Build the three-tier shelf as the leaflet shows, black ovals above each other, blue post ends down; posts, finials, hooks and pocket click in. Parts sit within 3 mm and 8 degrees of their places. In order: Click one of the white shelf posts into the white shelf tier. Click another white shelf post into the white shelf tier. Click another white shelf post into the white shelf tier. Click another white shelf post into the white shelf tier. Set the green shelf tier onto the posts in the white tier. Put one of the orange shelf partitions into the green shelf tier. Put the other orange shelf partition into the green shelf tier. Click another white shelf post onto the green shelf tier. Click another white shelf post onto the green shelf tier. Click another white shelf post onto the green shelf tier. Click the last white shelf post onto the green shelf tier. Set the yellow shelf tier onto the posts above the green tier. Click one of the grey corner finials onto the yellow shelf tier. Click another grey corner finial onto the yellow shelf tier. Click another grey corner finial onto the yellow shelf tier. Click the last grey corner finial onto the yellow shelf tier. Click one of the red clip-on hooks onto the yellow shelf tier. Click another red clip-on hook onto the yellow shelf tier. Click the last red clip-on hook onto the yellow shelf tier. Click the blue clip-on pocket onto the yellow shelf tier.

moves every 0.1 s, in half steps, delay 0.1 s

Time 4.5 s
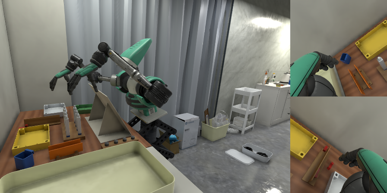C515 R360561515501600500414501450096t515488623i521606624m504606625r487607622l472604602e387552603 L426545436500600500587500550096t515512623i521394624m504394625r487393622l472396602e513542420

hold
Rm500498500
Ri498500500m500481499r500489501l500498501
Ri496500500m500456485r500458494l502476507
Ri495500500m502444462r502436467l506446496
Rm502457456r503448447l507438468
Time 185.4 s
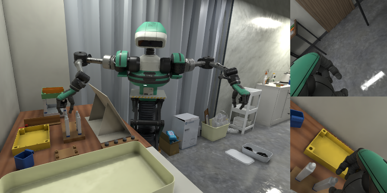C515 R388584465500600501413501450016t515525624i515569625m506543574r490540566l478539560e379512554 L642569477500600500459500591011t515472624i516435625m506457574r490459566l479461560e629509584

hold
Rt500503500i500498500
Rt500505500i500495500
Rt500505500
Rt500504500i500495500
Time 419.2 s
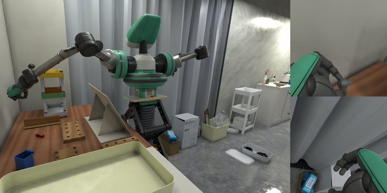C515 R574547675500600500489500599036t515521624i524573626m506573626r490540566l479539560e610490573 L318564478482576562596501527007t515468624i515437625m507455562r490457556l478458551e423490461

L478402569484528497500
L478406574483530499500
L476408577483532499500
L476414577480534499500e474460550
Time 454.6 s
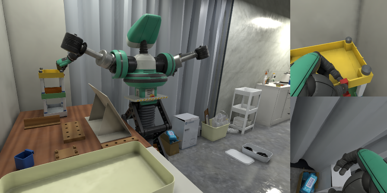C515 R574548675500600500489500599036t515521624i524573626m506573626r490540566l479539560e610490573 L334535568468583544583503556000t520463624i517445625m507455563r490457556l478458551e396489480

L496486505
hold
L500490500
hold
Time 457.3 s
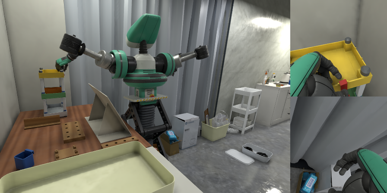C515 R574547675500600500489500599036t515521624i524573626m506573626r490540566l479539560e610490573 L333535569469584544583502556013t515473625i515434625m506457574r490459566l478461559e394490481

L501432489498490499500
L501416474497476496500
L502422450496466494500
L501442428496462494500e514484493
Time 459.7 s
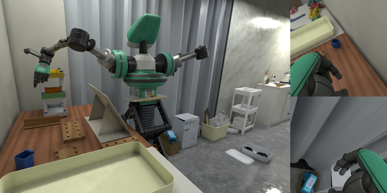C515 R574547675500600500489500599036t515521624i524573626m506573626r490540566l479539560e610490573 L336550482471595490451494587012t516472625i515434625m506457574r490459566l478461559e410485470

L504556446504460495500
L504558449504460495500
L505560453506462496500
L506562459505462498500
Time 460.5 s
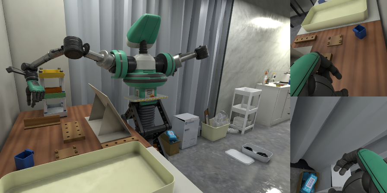C515 R574547675500600500489500599036t515521624i524573626m506573626r490540566l479539560e610490573 L339575464483597485413492548012t516472625i515434625m506457574r490459566l478461559e401495471

L512564512507462499500e477536507
L511558528507462499500
L511550541506460501500
L511540552506460501500
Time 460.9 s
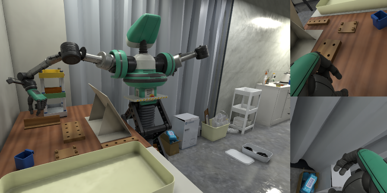C515 R574547675500600500489500599036t515521624i524573626m506573626r490540566l479539560e610490573 L342588467487598486403490523012t516472625i515434625m506457574r490459566l478461559e397502473

L511530561508462502500
L511524565508462502500
L510516567507462503500
L507510568507462503500
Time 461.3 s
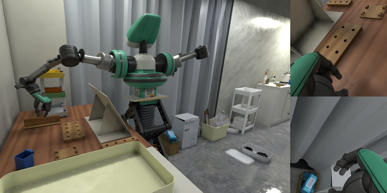C515 R573547675500600500489500599036t515521624i524573626m506573626r490540566l479539560e610490573 L344595480490599487401489495012t516472625i515434625m506457574r490459566l478461559e394505475

L506508567507462503500
L508506566507462503500
L507502565507462503500e505506494
L507500565507462503500
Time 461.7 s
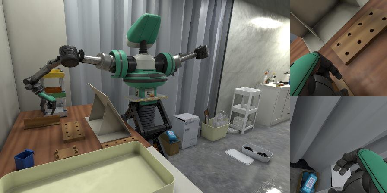C515 R573547675500600500489500599036t515521624i524573626m506573626r490540566l479539560e610490573 L345596492490599489405487471012t516472625i515434625m506457574r490459566l478461559e394506475

L506500558505466503500
L505500545505472504500
L502502528503482504500
L501500512
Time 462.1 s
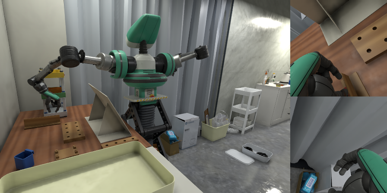C515 R574547675500600500489500599036t515521624i524573626m506573626r490540566l479539560e610490573 L346597504490599490416486448012t516472625i515434625m506457574r490459566l478461559e395507474

hold
hold
hold
L495510506
L488520512502500501500
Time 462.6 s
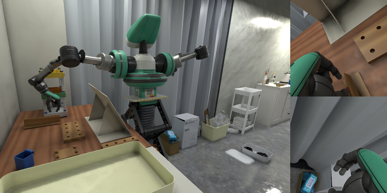C515 R574547675500600500489500599036t515521624i524573626m506573626r490540566l479539560e610490573 L346597505490599490417486446012t516472625i515434625m506457574r490459566l478461559e395506474

L487528514
L490532511
L495534506
L499536502
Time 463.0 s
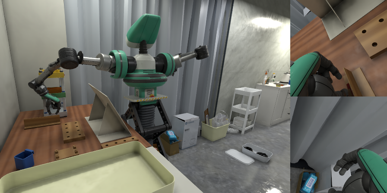C515 R573547675500600500489500599036t515521624i524573626m506573626r490540566l479539560e610490573 L344603508490599491417487446012t516472625i515434625m506457574r490459566l478461559e392509476

L500536500
L500538500
L500536500
L502532501
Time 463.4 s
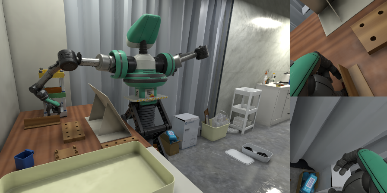C515 R574547675500600500489500599036t515521624i524573626m506573626r490540566l479539560e610490573 L344610508490599491417487446012t516472625i515434625m506457574r490459566l478461559e389512479

L500520500
hold
Lt499500500
hold
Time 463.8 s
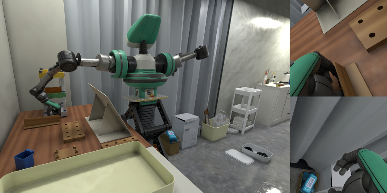C515 R574547675500600500489500599036t515521624i524573626m506573626r490540566l479539560e610490573 L344613508490599491417486446011t516472624i515434625m506457574r490459566l478461559e388513481

hold
L502502501
Lt499497500i500503500
Lt499495500i500505500
Lt500494500i500505500
Lt500494500i500506500
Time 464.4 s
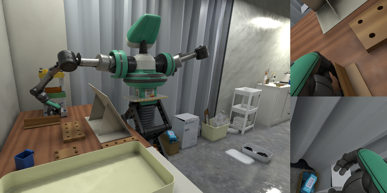C515 R574547675500600500489500599036t515521624i524573626m506573626r490540566l479539560e610490573 L344613508489599491417486446010t515471625i515437626m506457574r490459566l478461559e388513481

Lt500494500i500506500
Lt500494500i501506500
Lt500493499i500501499
Lt500494498i501505498
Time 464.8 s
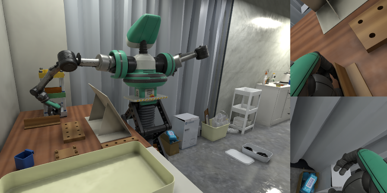C515 R574547675500600500489500599036t515521624i524573626m506573626r490540566l479539560e610490573 L344613508489599491417486446003t515467625i516442626m506457574r490459566l478461559e388513481

Lt501490496i502509496m500500498r500500498l501500498
Lt501489496i502512496m501500497r500500497
Ll501500497
Lm500500497r500500497
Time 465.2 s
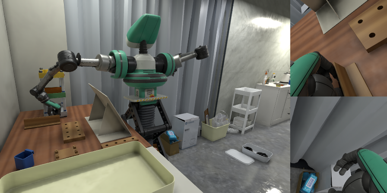C515 R574547675500600500489500599036t515521624i524573626m506573626r490540566l479539560e610490573 L344614508489599491417486446001t515466624i516442625m506457572r490459564l479461558e388513481

Lm500500497r500500497l501500498
Lm500500497l500500498
Lm500500497r500500497l500500498
hold
L499496502m500500497r500499497l500499498
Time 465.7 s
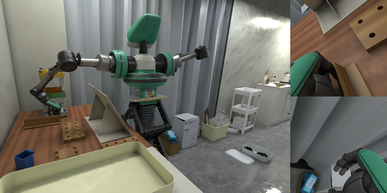C515 R574547675500600500489500599036t515521624i524573626m506573626r490540566l479539560e610490573 L344614508490599491417486446001t515466624i516443625m507456568r490460560l479461555e388513481

L499486502
L498470504m500500497r500499498l500499498
L499458502
L500452500e515486483
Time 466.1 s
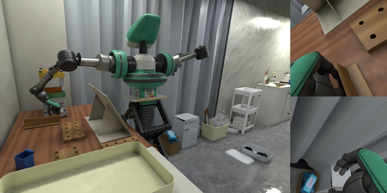C515 R573547675500600500489500599036t515521624i524573626m506573626r490540566l479539560e610490573 L344611508490599491417486446001t515466624i516443625m507456565r490459557l478460552e389512480

L500450500m500499498r500499499l500499499e516490481
L500452500
L500458500
L498470499
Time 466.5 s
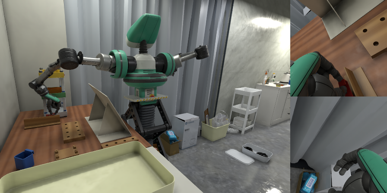C515 R574547675500600500489500599036t515521624i524573626m506573626r490540566l479539560e610490573 L344601508490599491417486446002t515466624i516443625m507455563r490458556l478459551e392509476

hold
hold
hold
L496490480495506496500
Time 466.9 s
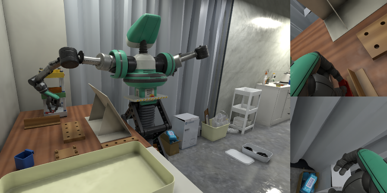C515 R574547675500600500489500599036t515521624i524573626m506573626r490540566l479539560e610490573 L344597508490599491417486446002t515466624i516443625m507455562r490458556l478458551e393508475

L491480458489514490500
L486484431485522486500
L484496413481526484500
L483504401476528484500
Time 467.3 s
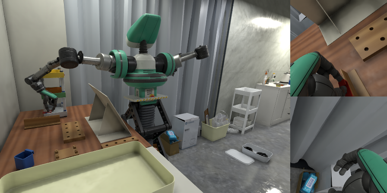C515 R574547675500600500489500599036t515521624i524573626m506573626r490540566l479539560e610490573 L342595500494599486412488454002t515466624i516443625m507455562r490458556l478458551e391509477

L486508400476528486500
L489512402475528488500
L494514402475528488500
L496516403474528490500
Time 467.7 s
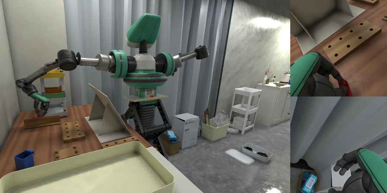C515 R573547675500600500489500599036t515521624i524573626m506573626r490540566l479539560e610490573 L340596480500596471404492473002t515466624i516443625m507455562r490458556l478458551e387512482

L497518403473530492500
L501520405473530492500
L507520406472530493500
L512520406471528495500
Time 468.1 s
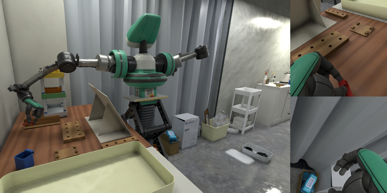C515 R574547675500600500489500599036t515521624i524573626m506573626r490540566l479539560e610490573 L339599460499589455400496494002t515466624i516443625m507455562r490458556l478458551e384515485

L518520407471528495500
L527522411472530498500
L535524417471530500500e510492483
L549522426473530500500
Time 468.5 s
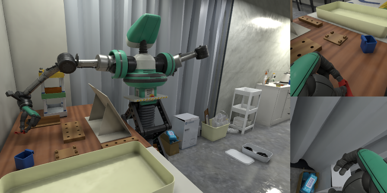C515 R573547675500600500489500599036t515521624i524573626m506573626r490540566l479539560e610490573 L343603441492579440401501514002t515466624i516443625m507455562r490458556l478458551e385516485

L561522438473528500500
L576518457472528502500
L582520482476528504500
L571518501480522504500
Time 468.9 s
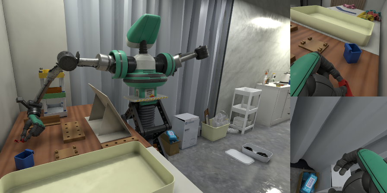C515 R574547675500600500489500599036t515521624i524573626m506573626r490540566l479539560e610490573 L354607428478566428406505533002t515466624i516443625m507455562r490458556l478458551e387512482

L550518511485516504500
L526524510
L511530505t502489497r499499499
L502526501498500499500
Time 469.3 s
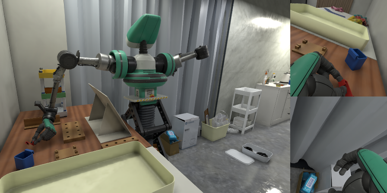C515 R574547675500600500489500599036t515521624i524573626m506573626r490540566l479539560e610490573 L364610428468557425410507544002t515466624i516443625m507455562r490458556l478458551e387511482

L500518500
L500512500
L500512500
hold
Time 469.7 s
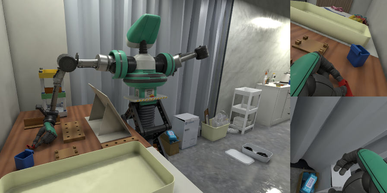C515 R573547675500600500489500599036t515521624i524573626m506573626r490540566l479539560e610490573 L365615429468557424410507544002t515466625i516443625m507455562r490457556l478458551e385516484

hold
hold
L499502502t500490497i501510497
L501504503t500492498i501508498
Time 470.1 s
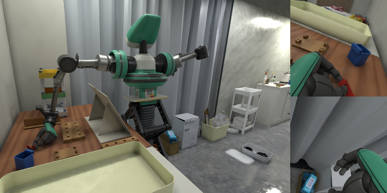C515 R574547675500600500489500599036t515521624i524573626m506573626r490540566l479539560e610490573 L365616429468557424410507544002t516465625i516443625m507455562r490457556l478458551e385516484

L500506504t499493498i501507498m500500501r500500501
Lt499494498m500500502l501500501
Li501507498r500501502l500501502
L501506503t499495498m500500502r500501502
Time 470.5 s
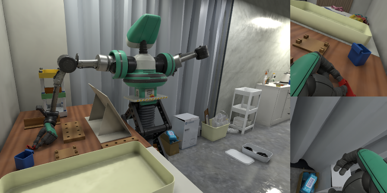C515 R574547675500600500489500599036t515521624i524573626m506573626r490540566l479539560e610490573 L365616429468557424410507544002t517465625i516442626m507455563r490457556l478458551e385517485

Li501506498m500501502r500501502l500501502
Lt499495499m500501502
Lm500500502r500500502l500500502
Lt499497499i500503499m500500501r500500501l500500501
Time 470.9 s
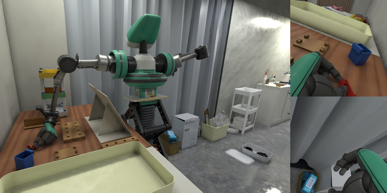C515 R574547675500600500489500599036t515521624i524573626m506573626r490540566l479539560e610490573 L365617429468557424410507544002t516466624i516442626m507456566r490458558l479460552e385517485

Lt500500499i500500501m500499499r500500499l500500499
Lt500501500i500499500
Lt500502500i500499500
Lt500502500i500498499
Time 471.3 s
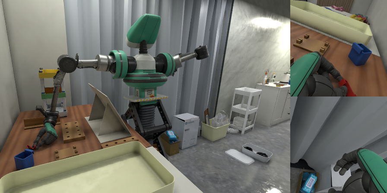C515 R574547675500600500489500599036t515521624i524573626m506573626r490540566l479539560e610490573 L365617429468557425410507544004t516467624i516441627m507455565r490459558l479460552e385517485

Lt500503500i500497500
Lt499508500i499493500m500500502r500500502l499500503
Li499494500r500502503l500501504
Lt499503500m500502505r500501506l500501508
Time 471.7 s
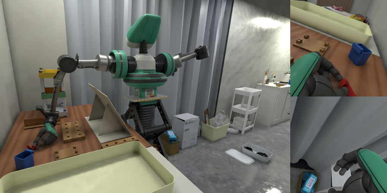C515 R574547675500600500489500599036t515521624i524573626m506573626r490540566l479539560e610490573 L365617429468557425410508544009t516470624i516438626m507455566r490459558l479460552e385517485

Lm500501504l499501508
L501502503r500500504l499500507
L502498505m499500502l499499505
L502494505m499500502r500500502l499499504
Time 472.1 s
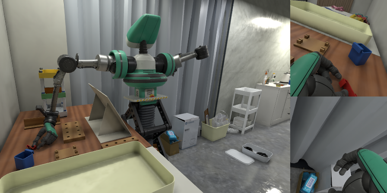C515 R574548675500600500489500599036t515521624i524573626m506573626r490540566l479539560e610490573 L365617429468558425410508544014t515473624i515433626m507456570r490460564l479462559e385516484

L503490508
L504490506m500500502l499499502
Lm500500502l500500499
L500498500m500500502l501501497
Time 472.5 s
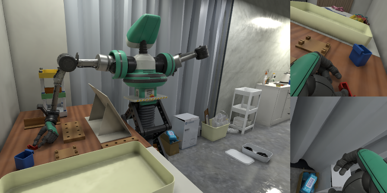C515 R573547675500600500489500599036t515521624i524573626m506573626r490540566l479539560e610490573 L365615431468557424410507544013t515473624i515433626m506457572r490460566l478461563e386515484

Ll501501497
Ll501500498
L500498500
L500490500503502499500
